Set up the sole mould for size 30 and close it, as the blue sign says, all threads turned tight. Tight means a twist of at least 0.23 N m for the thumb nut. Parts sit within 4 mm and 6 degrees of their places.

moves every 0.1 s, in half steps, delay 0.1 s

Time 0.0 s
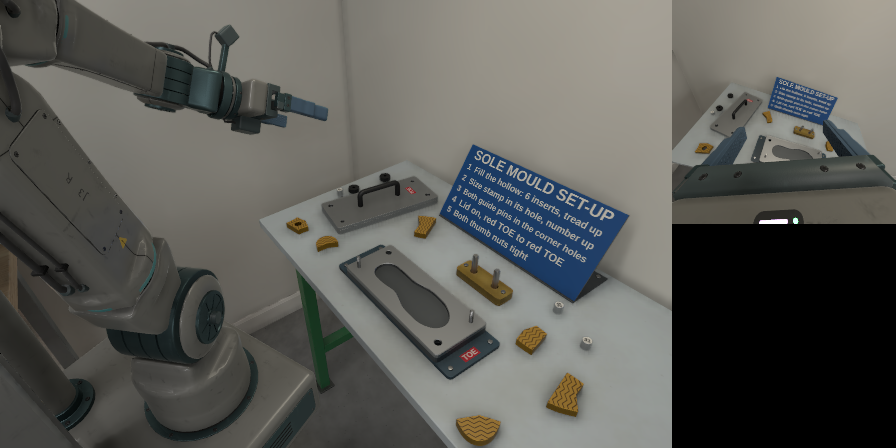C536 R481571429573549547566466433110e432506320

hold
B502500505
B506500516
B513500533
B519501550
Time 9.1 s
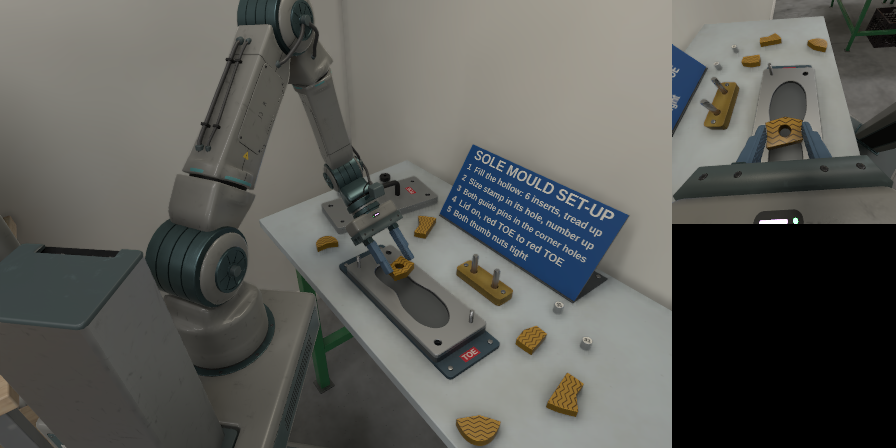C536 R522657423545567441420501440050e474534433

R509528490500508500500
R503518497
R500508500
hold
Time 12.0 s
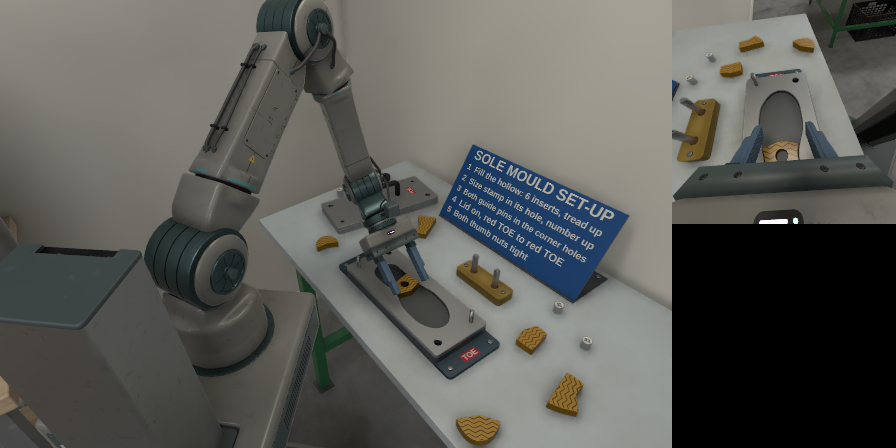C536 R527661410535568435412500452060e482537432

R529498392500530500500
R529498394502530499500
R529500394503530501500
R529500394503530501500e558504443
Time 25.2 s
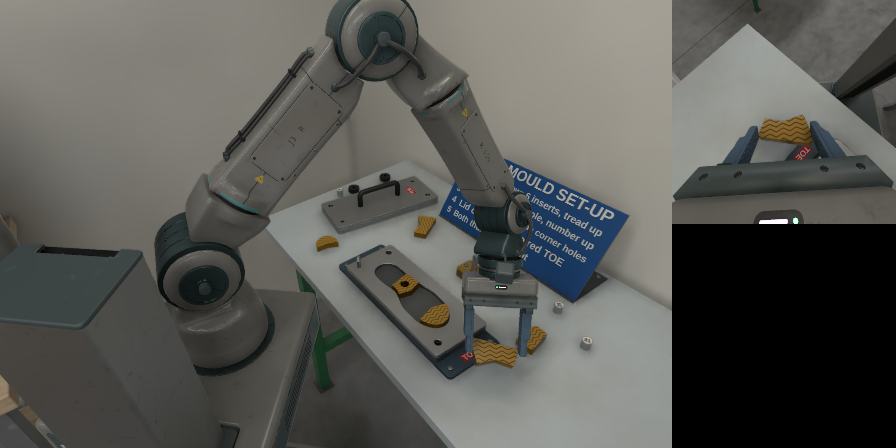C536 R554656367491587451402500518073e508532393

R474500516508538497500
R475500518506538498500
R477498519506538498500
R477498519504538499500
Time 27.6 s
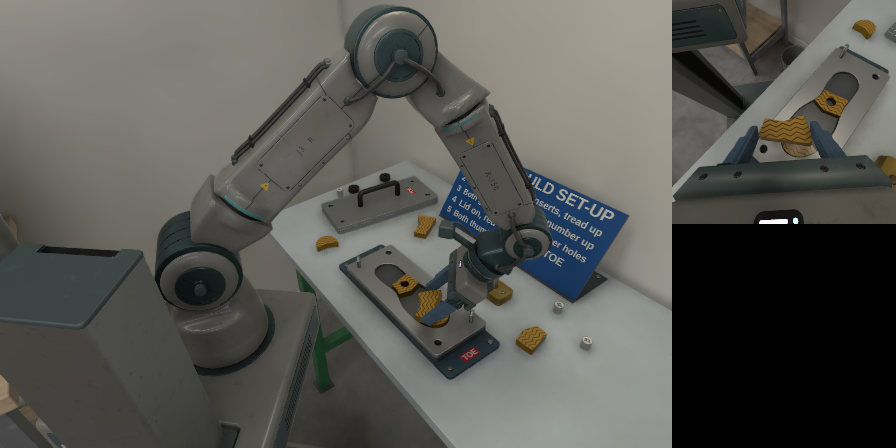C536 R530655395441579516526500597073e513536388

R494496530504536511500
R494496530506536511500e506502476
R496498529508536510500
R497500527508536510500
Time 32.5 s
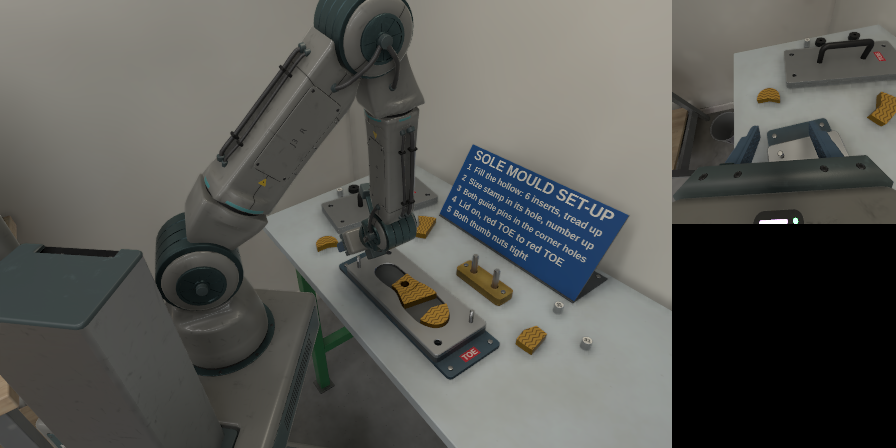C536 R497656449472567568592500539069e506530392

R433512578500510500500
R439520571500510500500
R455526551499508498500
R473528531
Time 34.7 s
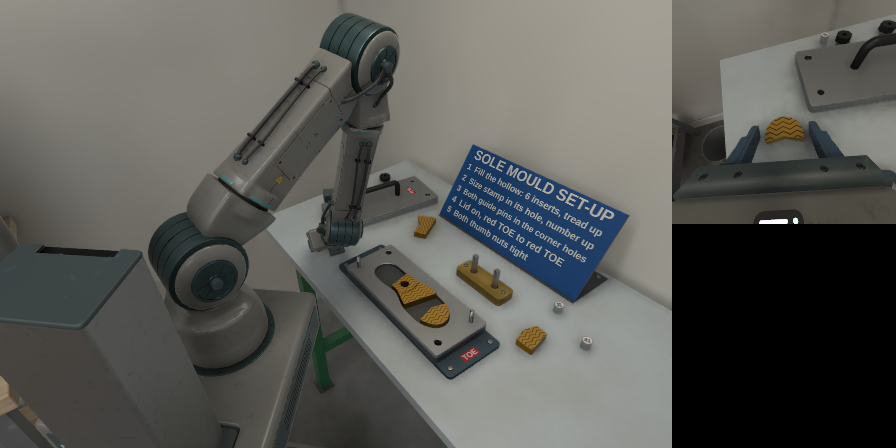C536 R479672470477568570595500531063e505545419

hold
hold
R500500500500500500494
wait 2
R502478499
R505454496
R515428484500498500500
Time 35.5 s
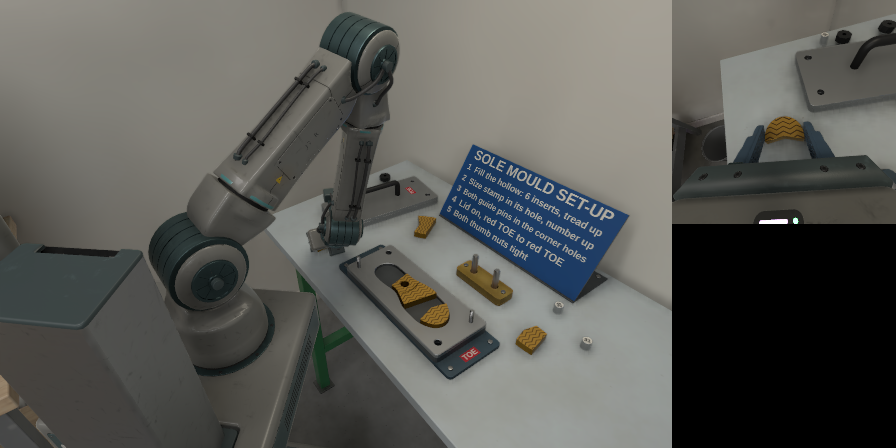C536 R479671470477568570595500531055e504544418

R530416470500494500500e480424411
R551424452502490499500
R565444438502486499500
R575470430500484500500
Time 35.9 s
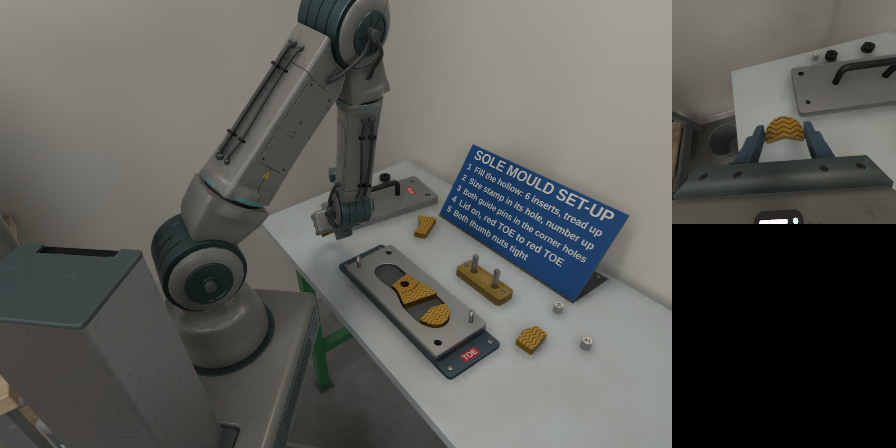C536 R485655464475568569594499535055e500529402

R578488427500484500500
R576500423501484502500
R574510424501484502500
R568524430500486500500
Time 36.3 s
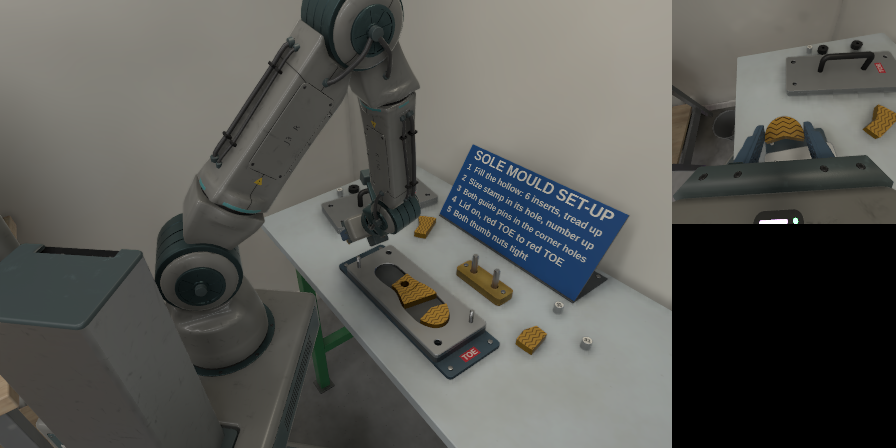C536 R501651448467568565589500546055e503527389

R559536440500488500500
R541540460500492500500
R522536479500496500500
R506526494
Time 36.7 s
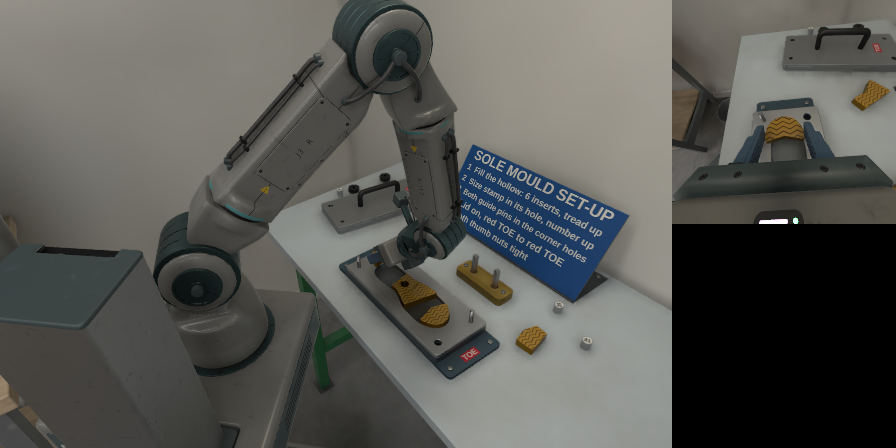C536 R513658436461568562585500553055e511534386

R501518497
hold
hold
hold
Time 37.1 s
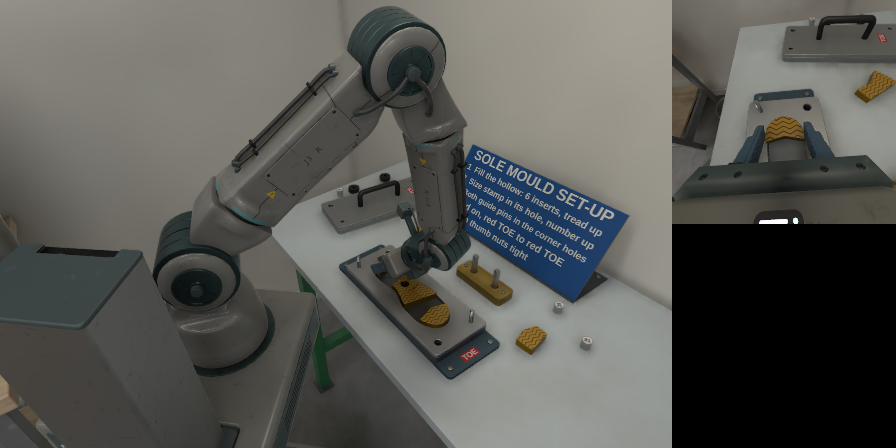C536 R514662435461568562584500554055e515538386

R500498500
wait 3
R500502500
R500506500
R501510502500498500500
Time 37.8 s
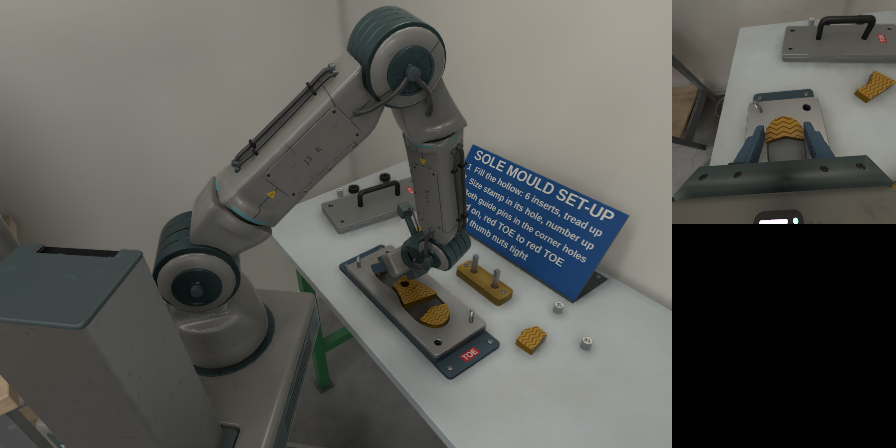C536 R514663435461568562584500554055e515538386

R500510500
R498510501
R500510500
R500508500
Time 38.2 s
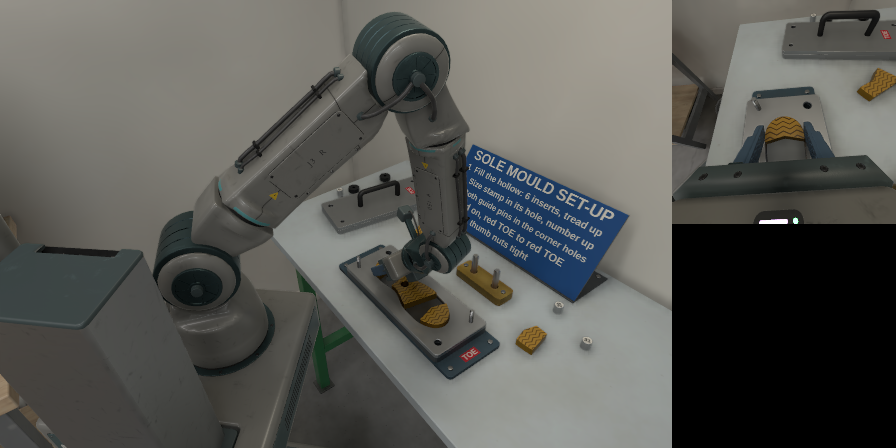C536 R514665435460568561584500555055e516540387

hold
hold
hold
R500500500500500500510
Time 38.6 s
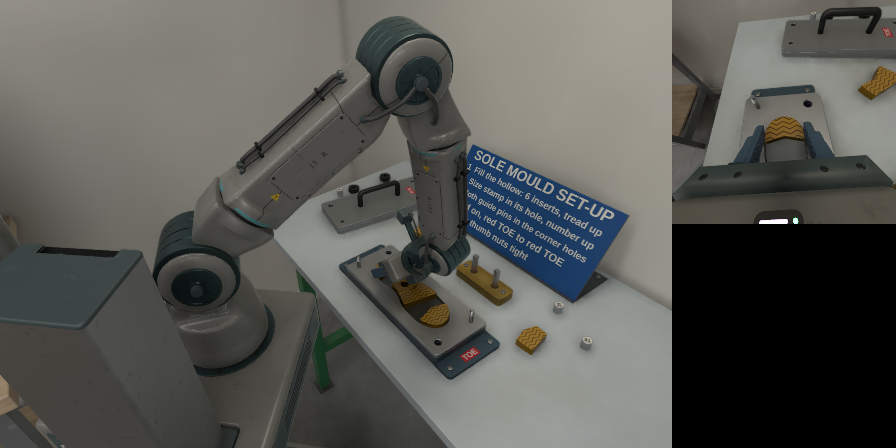C536 R514666435460568561584500555055e517541387

hold
hold
hold
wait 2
R501482504499498498500
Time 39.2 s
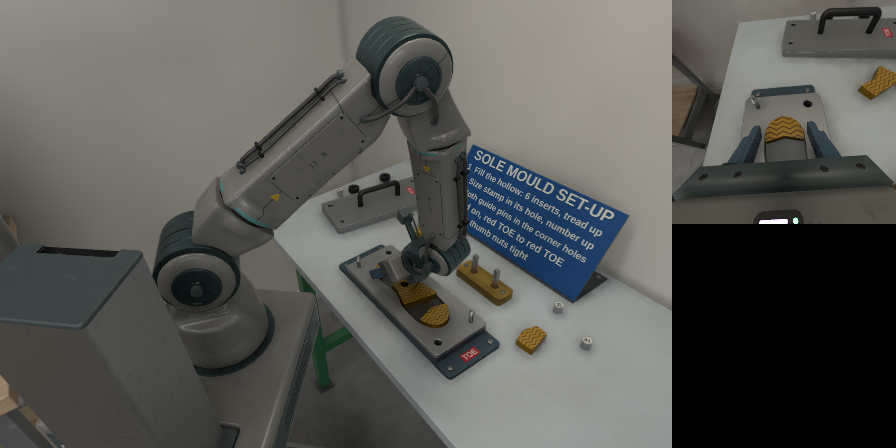C536 R514666435460568561584500555065e517541387

R506468511497496497525
R515472529488488491500
R525486546480480486500
R531496557476476481500
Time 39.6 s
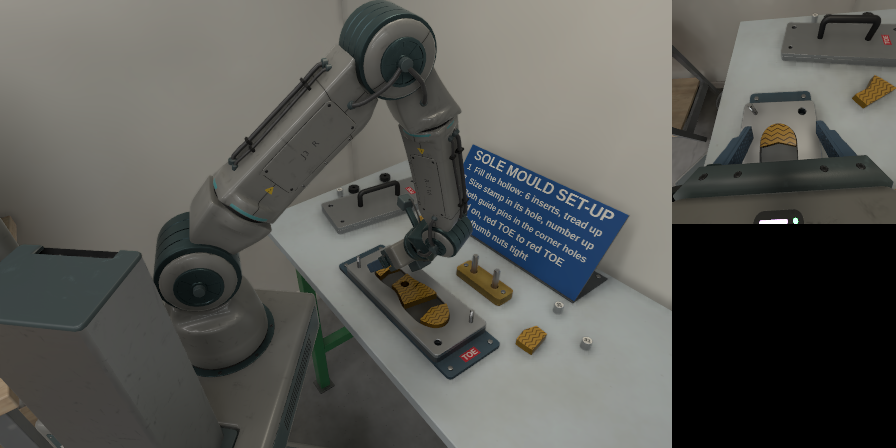C536 R517661439460573555580499560090e513536390

R533500556478474480500
R533500556480474480500
R535502555479476478500
R535504555479476478500
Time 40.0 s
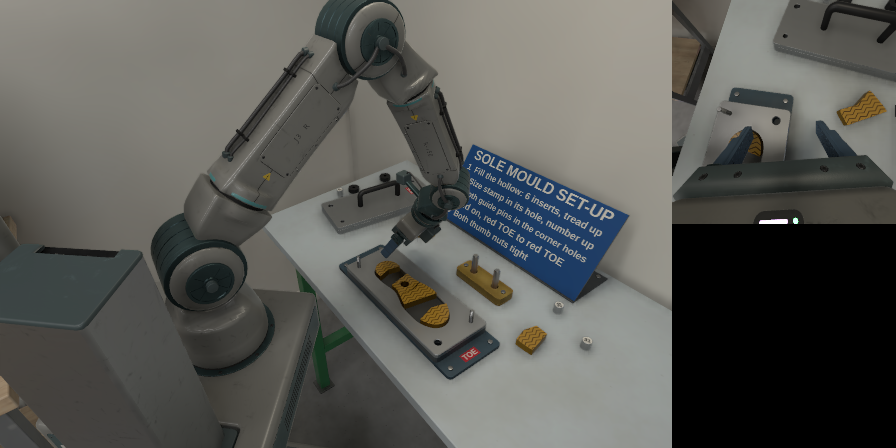C536 R524661451463586534568500574090e505535406

R535504555481476477500
R536504557483476476500
R536502557484476474500
R536504557486474473500
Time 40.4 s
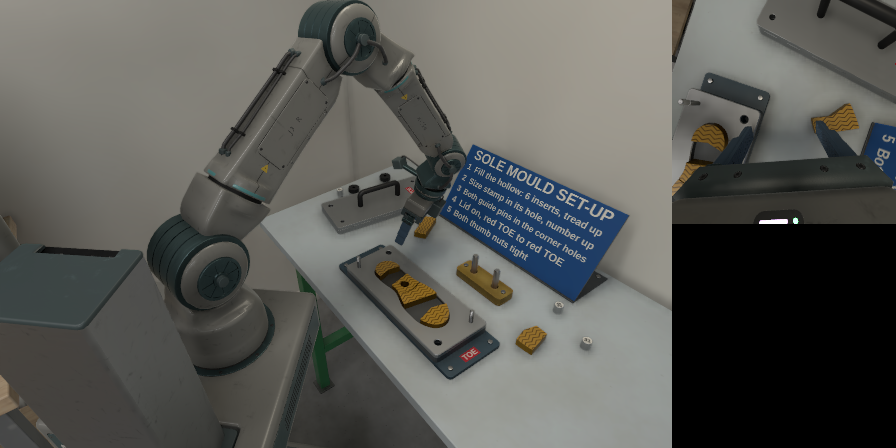C536 R531662463474595516553500584090e498539420

R536506557486474473500
R535508555489476474500
R534508552491480476500
R527508539493484481500
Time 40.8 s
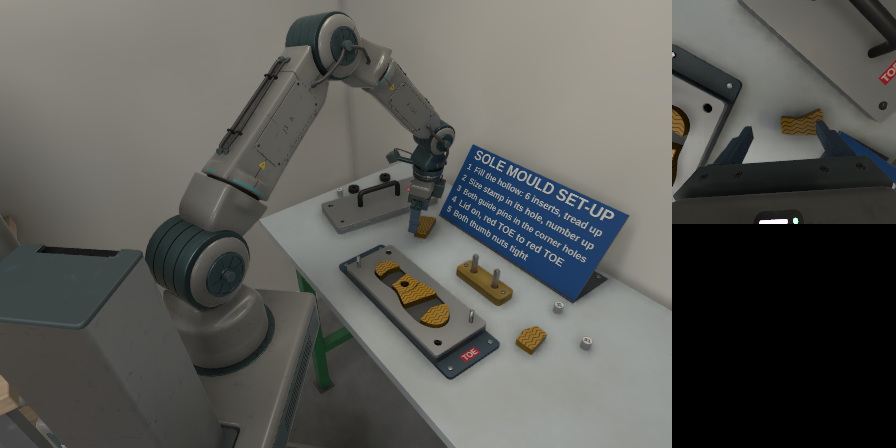C536 R538663475491599504537500593090e491545432

R518510525495488487500
R510512516497494492500
R505510509498496494500
R503506503
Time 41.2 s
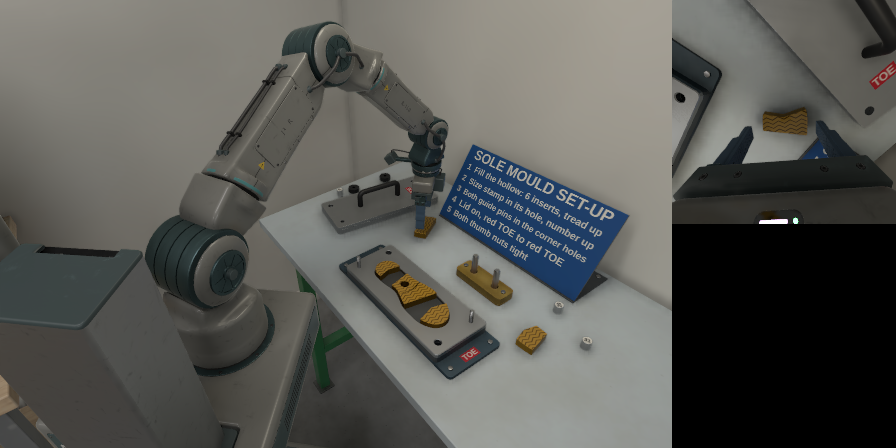C536 R542666480499600500531501595090e488550438

hold
hold
R500500500
hold
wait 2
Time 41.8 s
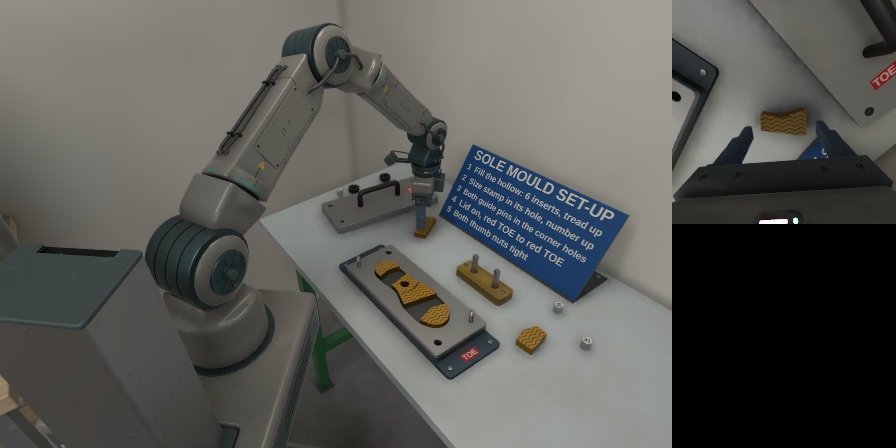C536 R542666480500600500530500595090e488551439

R499518498
R499536498
R499540498
R498530501
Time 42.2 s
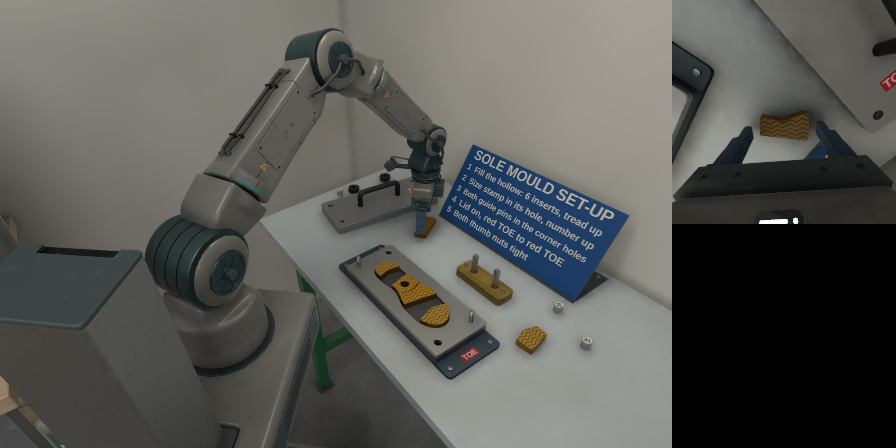C536 R542671480500600499530501595090e489553440

R498516501
hold
R500500500
R499500498502500499480
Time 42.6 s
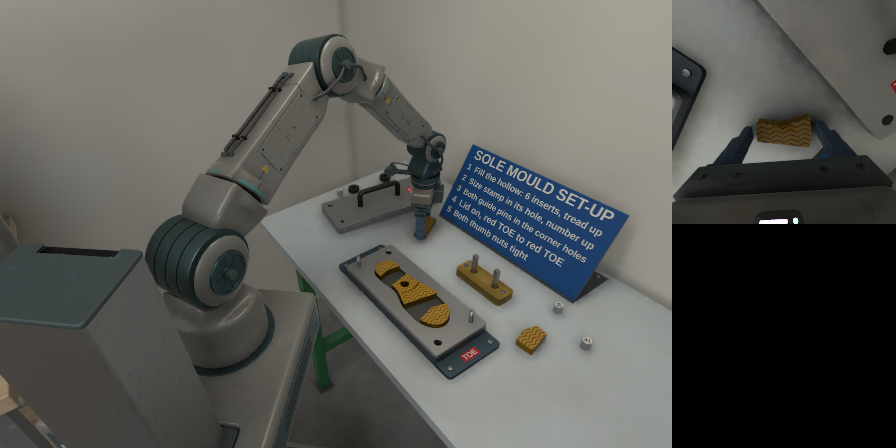C536 R542674480500600500530500595090e490555441

hold
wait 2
R500500500500500500494
hold
hold
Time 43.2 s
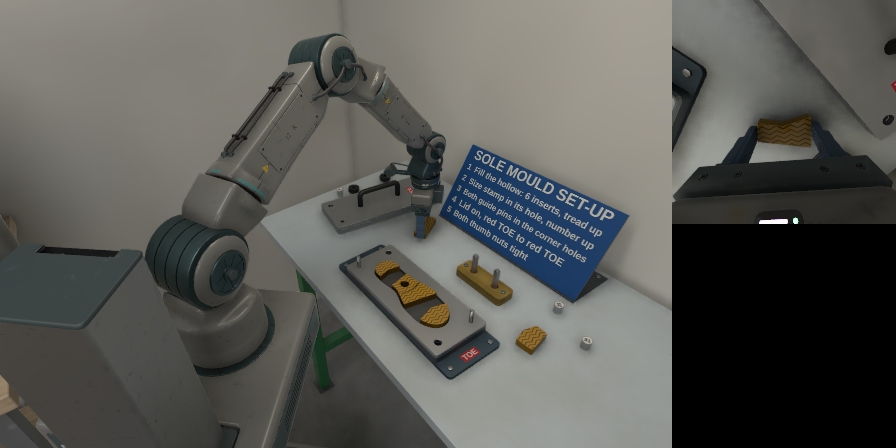C536 R542674480500600500530500595075e490555441

R499478498500498500500
R500456494500494500500
R498442482500482500500
R495444468500470500500
R496456461500464500500
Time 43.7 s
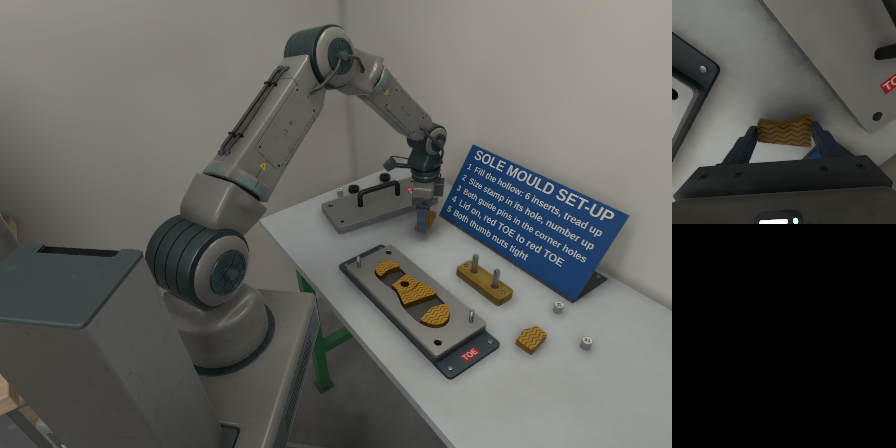C536 R541667478500600500524500597075e489550438

R496470459500462500500
R496484459500462500500
R494488460500462500500
R494492460500462500500
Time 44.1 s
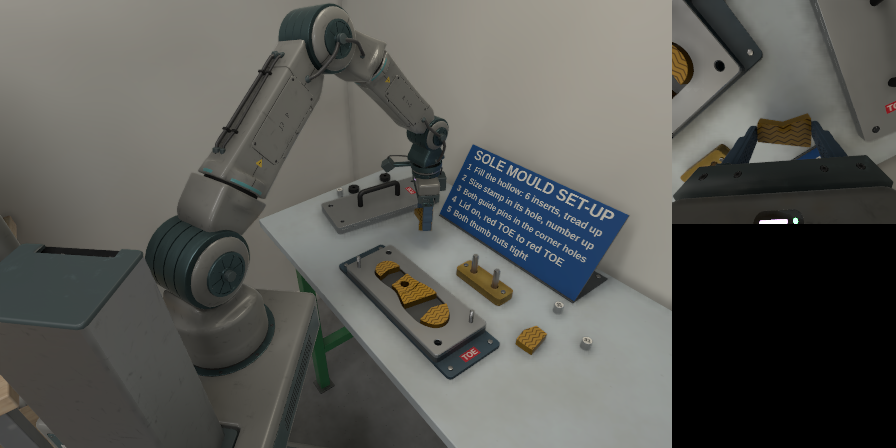C536 R541661470500600500497500600075e489541431

R494494460500464500500
R496496459500464500500
R495496457498462501500
R496496459500462500500
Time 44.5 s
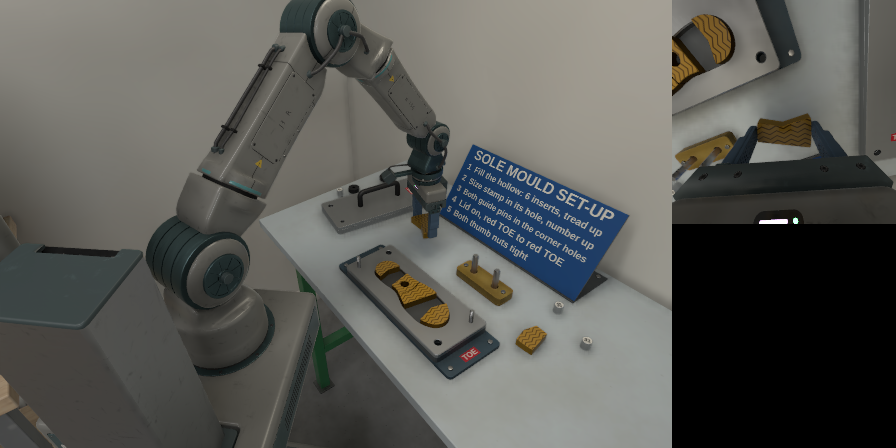C536 R540660461500600500470500595075e491537424

R494498460500462500500
R494498460500462500500
R494498460500462500500
R494496460500464500500
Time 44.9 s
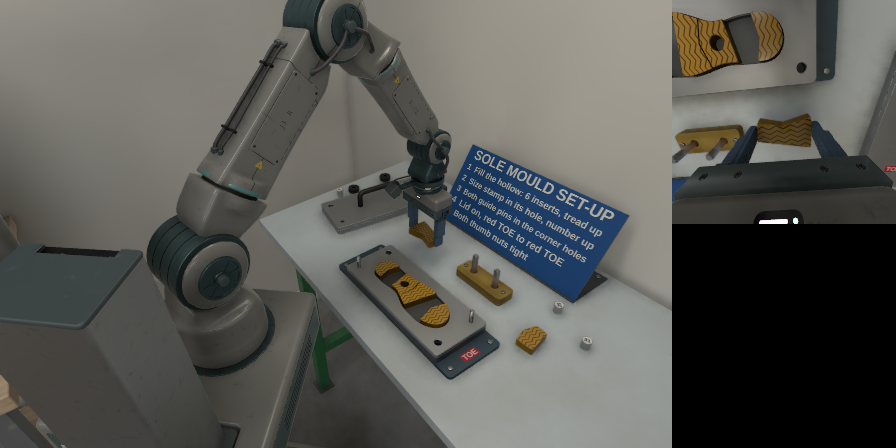C536 R539660452500600500444500583075e493533418

R494496460500464500500
R494498460500462500500
R496498459500462500500
R496496459498462501500
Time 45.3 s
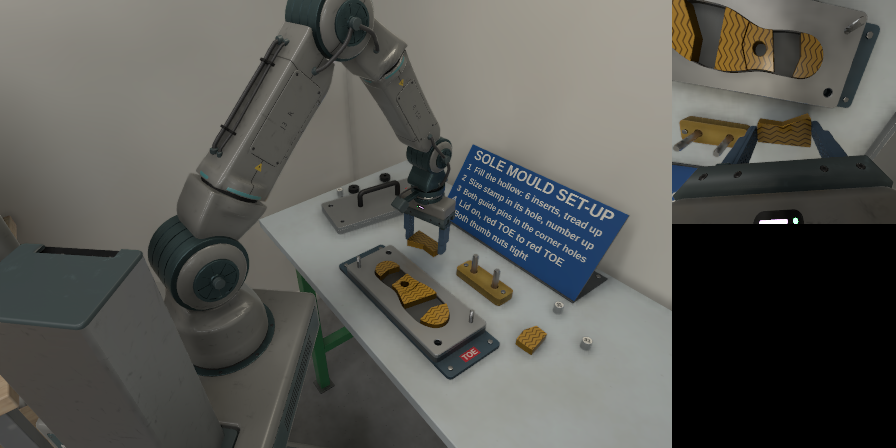C536 R537660444500600500424500565075e496530411

R494496460500462500500
R494498460500464500500
R494498460500464500500
R496496459500462500500
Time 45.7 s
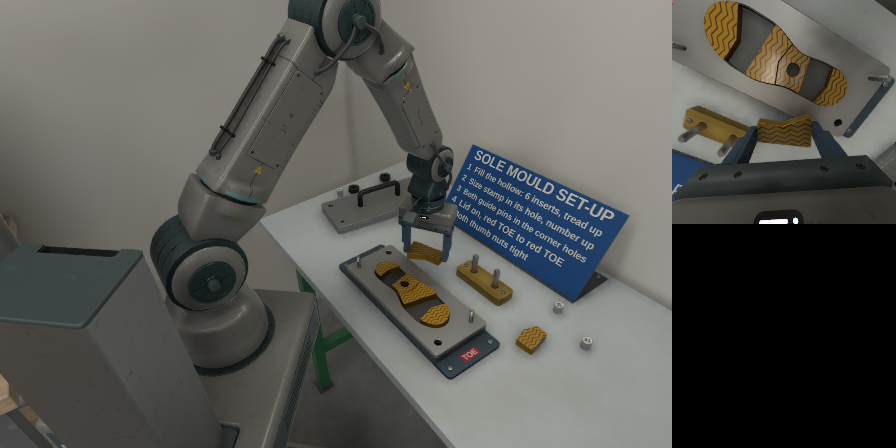C536 R536660435500600500409500541075e497528404

R494496460500462500500
R494498460500462500500
R494498460500462500500
R494498460500462500500
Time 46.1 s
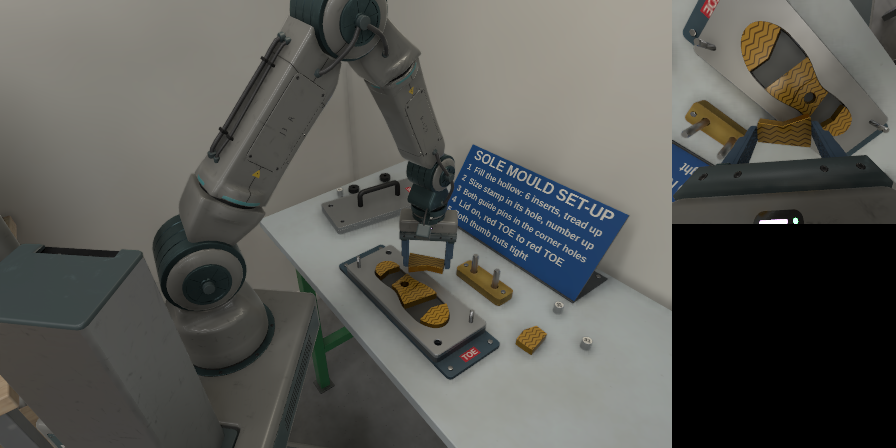C536 R536660428500600500402500518075e499526398

R496496459500464500500
R494498460500464500500
R494498460498462501500
R494500460500462500500
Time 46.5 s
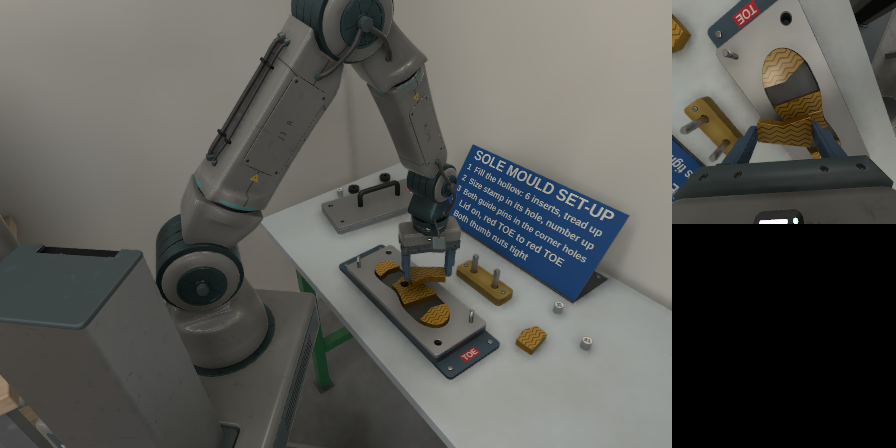C536 R535660418500600500401500487075e500525390

R496500459500462500500
R496502461500464500500
R496504465500468500500
R495506474500476500500
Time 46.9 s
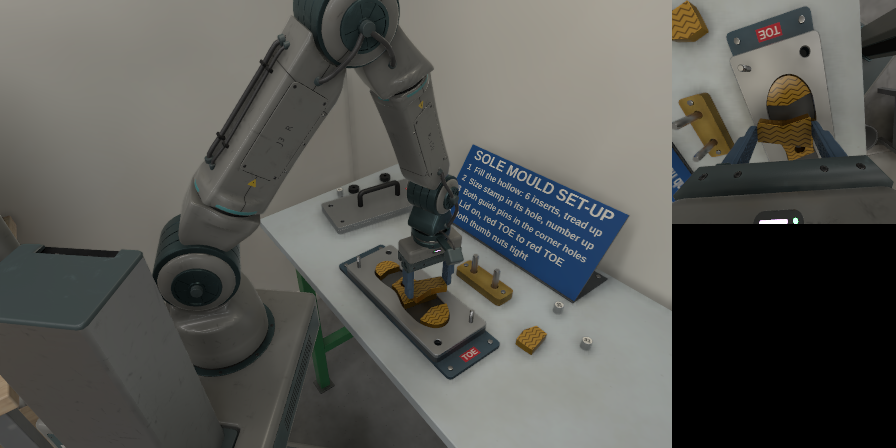C536 R534661410500600500408500460075e501524384

R496504482500484500500
R498504490500490500500
R500506494500494500500
hold
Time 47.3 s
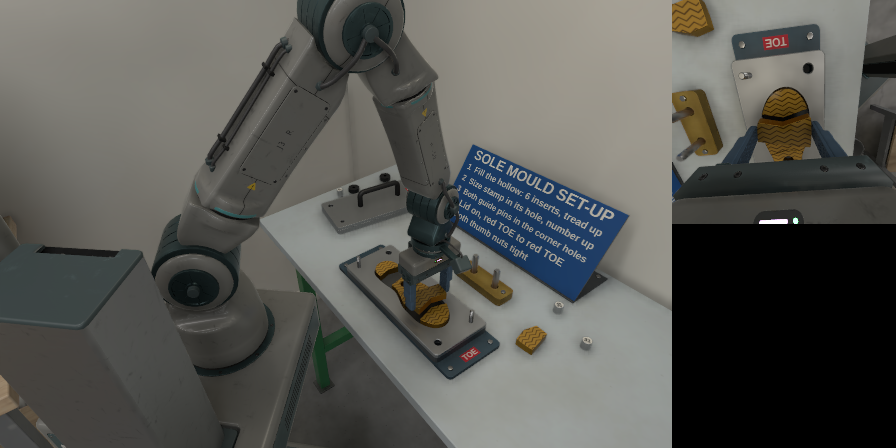C536 R533662405500600500415500448075e502524381

hold
hold
R499496498
hold
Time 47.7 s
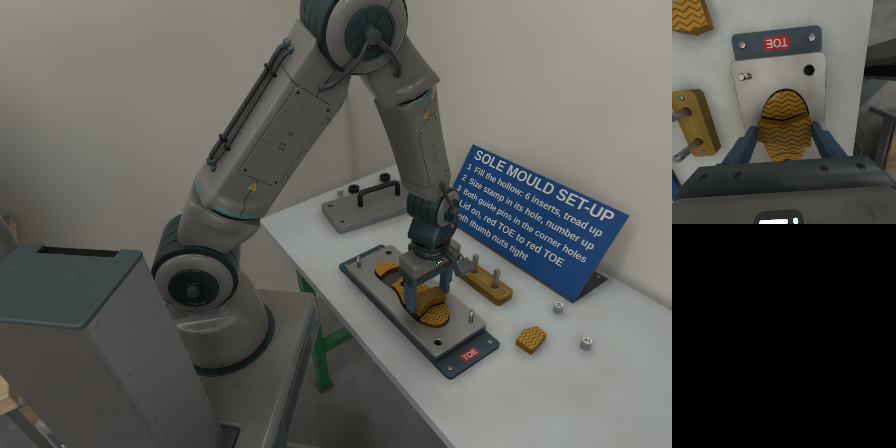C536 R533663405501600500415500447075e503525381

hold
hold
R498500501
R497504499
R499508498
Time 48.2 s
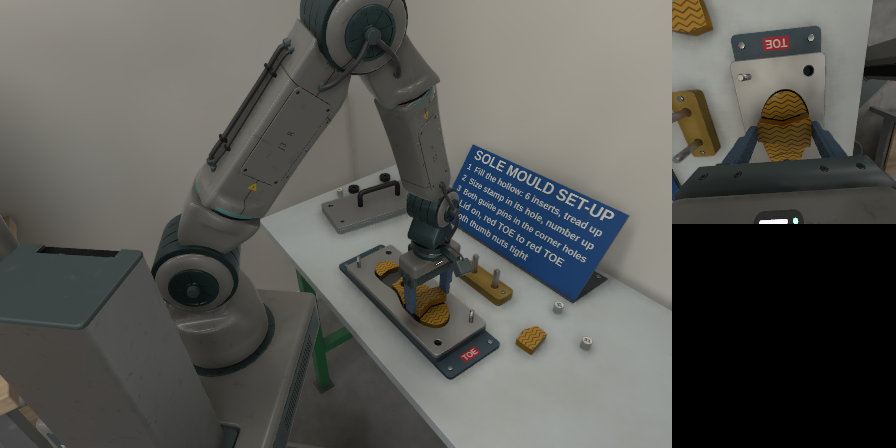C536 R533663405501600500415500447075e503525381

R500508500
R500508500
R500498500
hold
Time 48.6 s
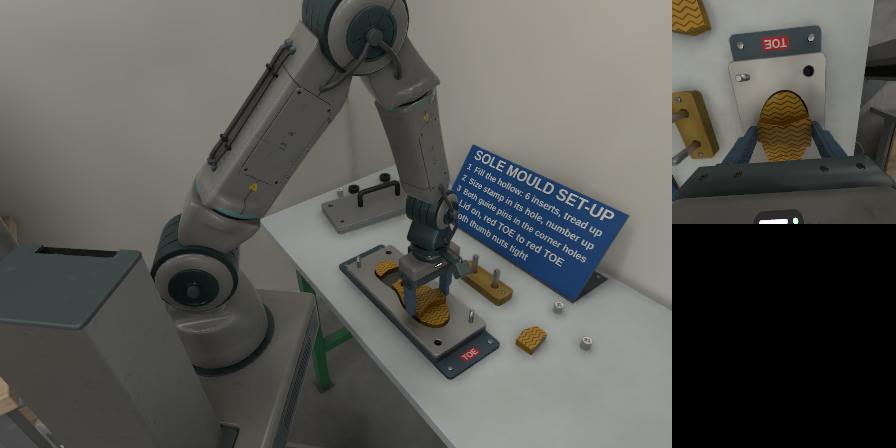C536 R533664405501600500415500447075e503525382

hold
hold
hold
hold
R500494500
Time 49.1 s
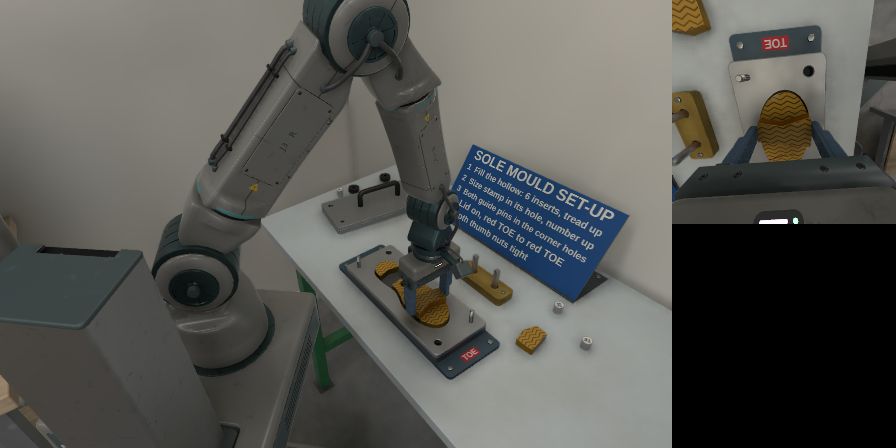C536 R533664405500600500415500447075e503525381

R501490502
hold
hold
hold
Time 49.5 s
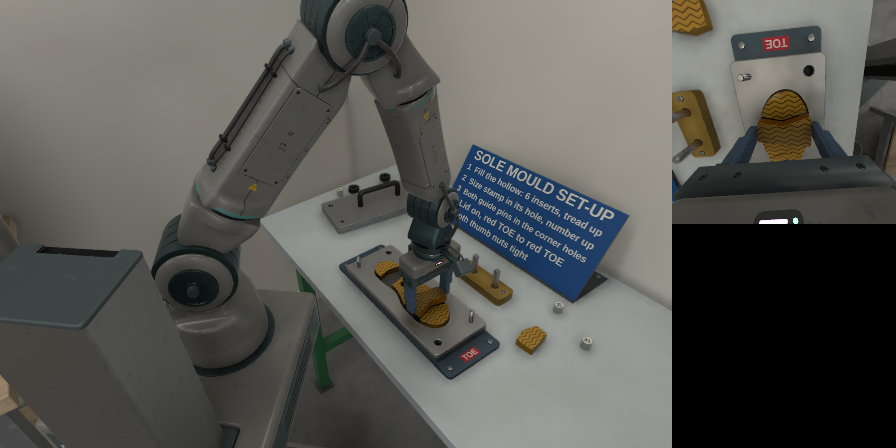C536 R533663405500600500415500447075e503525381

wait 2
R499500498
R499504498499500503500
R497506499
R498506501
R498508501
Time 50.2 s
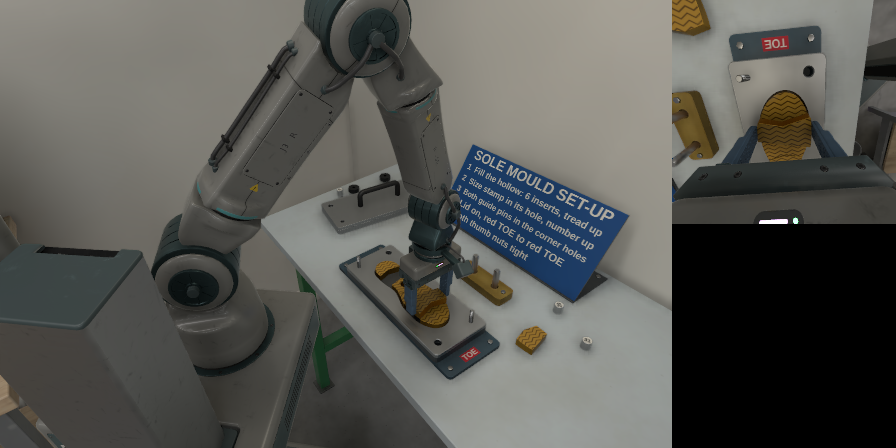C536 R533664405499600499415499447075e504526381

R500498500
hold
R500498500
hold
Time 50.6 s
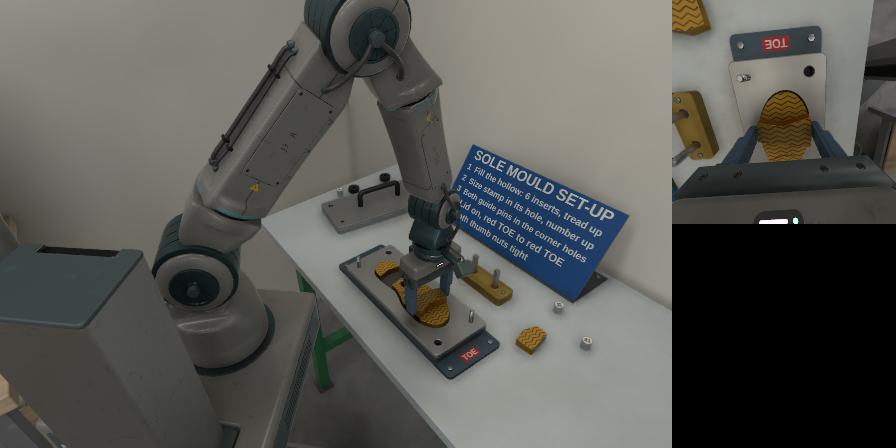C536 R533664405499600499415499447075e504526381

hold
hold
R500494500
R500490500
hold
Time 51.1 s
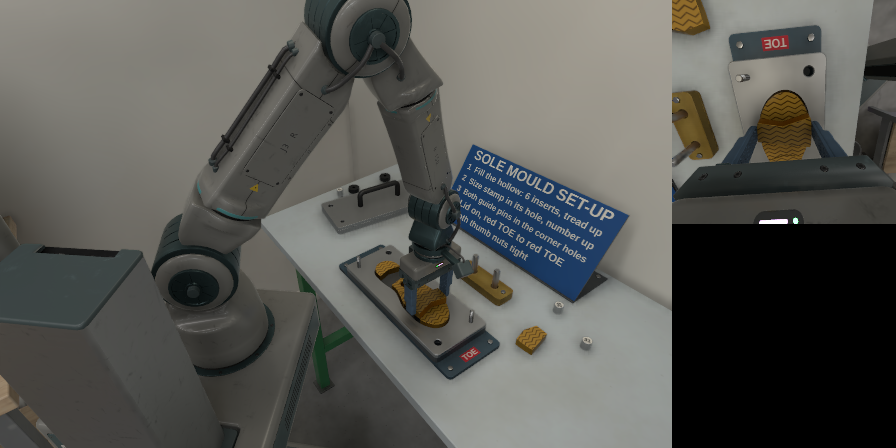C536 R533664405499600499415499447075e504525381

hold
hold
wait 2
R500498500
R500504500
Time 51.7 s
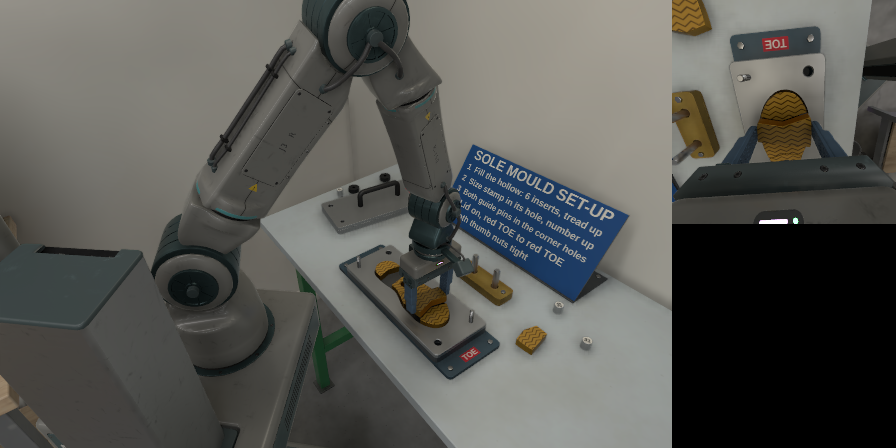C536 R533663405499600499415499447075e503525380

R498506501
R498508501
R498508501
R500498500
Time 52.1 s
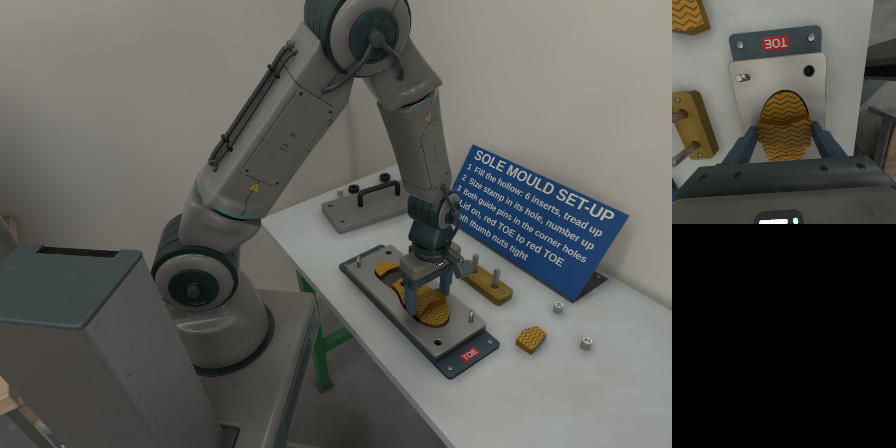C536 R533664405500600499415500447075e504526381

hold
hold
hold
hold
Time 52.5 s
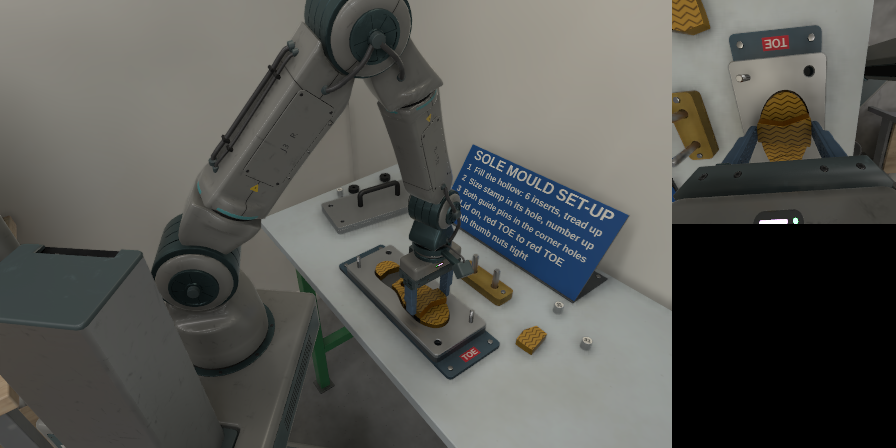C536 R533664405499600499415499447075e504526381

hold
R500492500
R498490501
R498490501
hold
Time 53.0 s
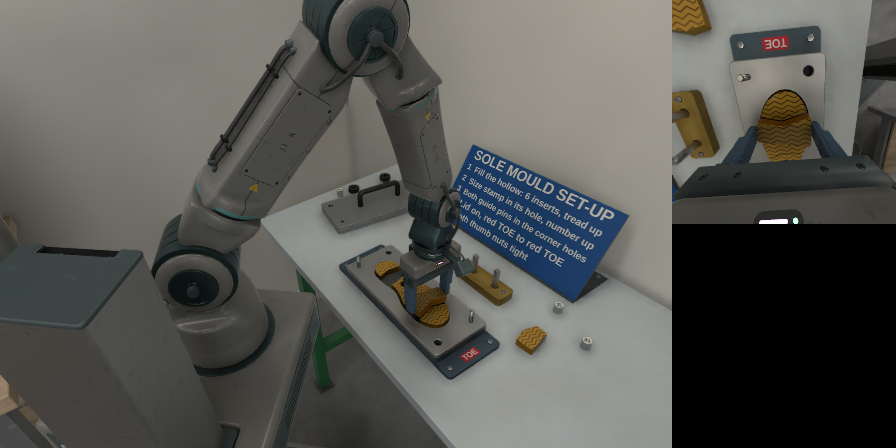C536 R533663405499600499415499447075e503525380

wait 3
R500500500
R500504500
R500508500
R500508500
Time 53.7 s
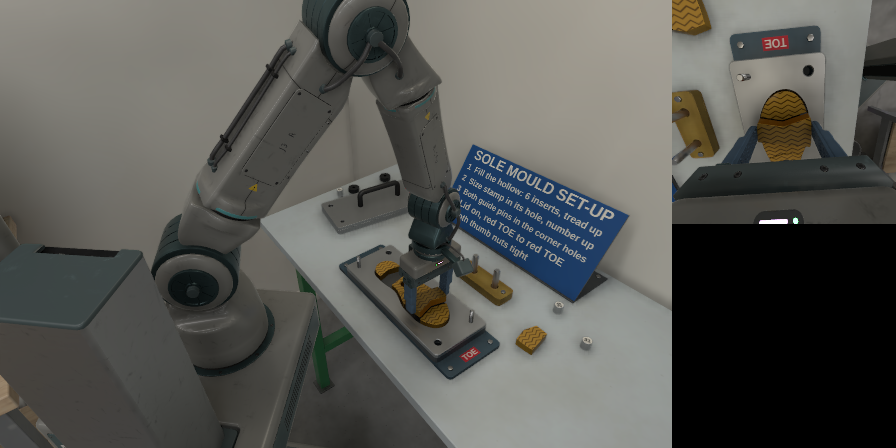C536 R533664405499600499415499447075e503525381

R500508500
R500498500
hold
hold
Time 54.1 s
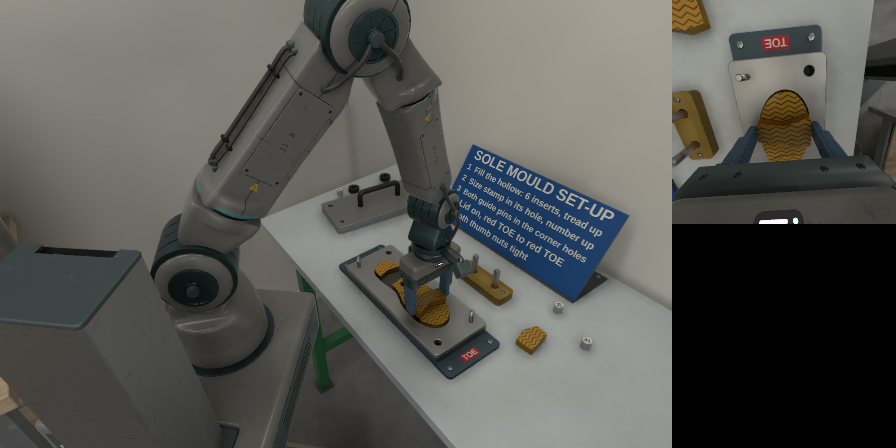C536 R533664405500600499415499447075e504526381

hold
hold
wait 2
R498496501
R496498501
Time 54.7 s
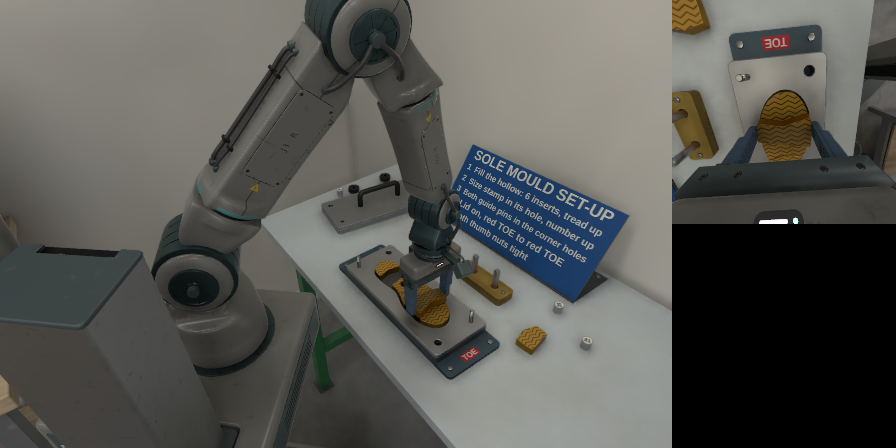C536 R533664405499600499415499447075e504526381

R498500501503502501500
R500504500505502502500
R502504499505500502500
R500506500505500502500
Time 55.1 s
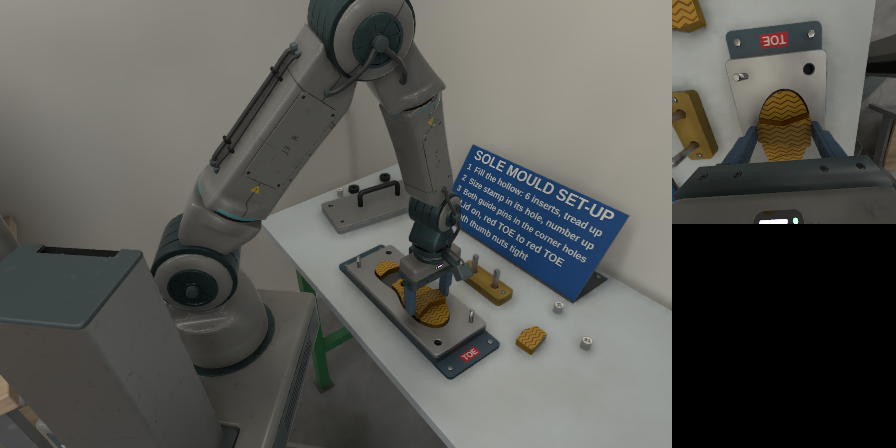C536 R533665405498600502415499447075e505526380

R498508501505500502500
R499510498
R500508500
R500506500
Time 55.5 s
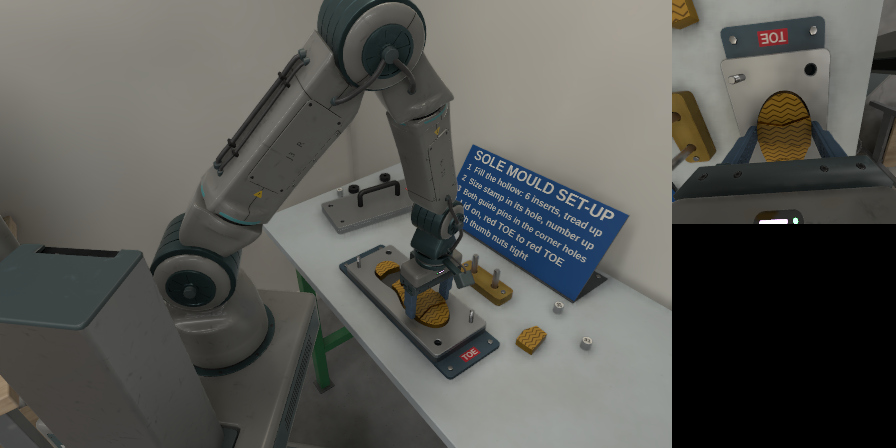C536 R533667405497600504415500447075e507528377

hold
hold
R500498500
hold
hold
